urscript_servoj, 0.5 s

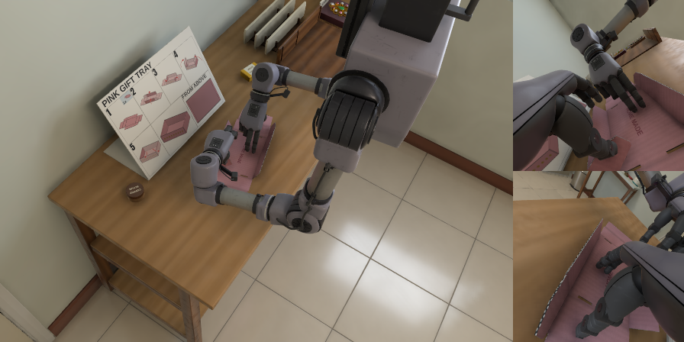R joints -4 2 88 -141 89 81, 327 -87 16, 1 0 -100, -11 99 0, 93, tips 15 -7 124, 25 101 126, 5 101 125, -11 40 66, -27 38 60. L joints -2 3 80 -110 79 81, 372 36 73, 6 -46 -88, -12 88 -47, 68, tips 15 -5 124, 24 -88 125, 5 -88 125, -11 -40 66, -27 -38 59. Torso joints 561. Base. Camera 10 874 1292, 17 -54 -82, -92 -40 7
servoj([-0.0750, 0.0366, 1.5375, -2.4657, 1.5448, 1.4160]) # right
rq_move(8) # right
set_thumb([0.015, -0.007, 0.124]) # right
set_index([0.025, 0.101, 0.126]) # right
set_middle([0.005, 0.101, 0.125]) # right
set_ring([-0.011, 0.040, 0.066]) # right
set_little([-0.027, 0.038, 0.060]) # right
servoj([-0.0411, 0.0544, 1.3890, -1.9260, 1.3716, 1.4209]) # left
rq_move(74) # left
set_thumb([0.015, -0.005, 0.124]) # left
set_index([0.024, -0.088, 0.125]) # left
set_middle([0.005, -0.088, 0.125]) # left
set_ring([-0.011, -0.040, 0.066]) # left
set_little([-0.027, -0.038, 0.059]) # left
set_torso([0.561])
set_base([0.000, 0.000, 0.0000])

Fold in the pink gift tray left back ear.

servoj([-0.0760, 0.0192, 1.5323, -2.5274, 1.5342, 1.4260]) # right
rq_move(1) # right
set_index([0.026, 0.101, 0.126]) # right
set_middle([0.005, 0.106, 0.126]) # right
set_ring([-0.011, 0.040, 0.065]) # right
servoj([-0.1503, 0.0926, 1.7273, -2.1606, 1.4951, 1.6385]) # left
rq_move(51) # left
set_thumb([0.015, 0.000, 0.124]) # left
set_index([0.024, -0.094, 0.126]) # left
set_middle([0.005, -0.094, 0.126]) # left
set_ring([-0.011, -0.040, 0.067]) # left
set_torso([0.560])
